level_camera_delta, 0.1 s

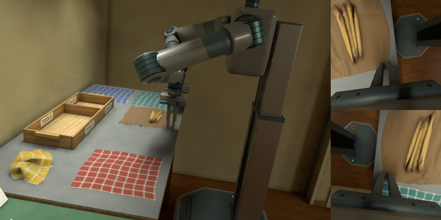R 115 591 1655, 0 100 0, -99 0 14, 15. L 86 591 1422, 0 100 0, 99 0 -14, 15. Base. Camera 604, 3 34 94, 99 -10 0

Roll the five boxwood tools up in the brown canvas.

R496501500500500500499 L497501501500500500499 B500500500
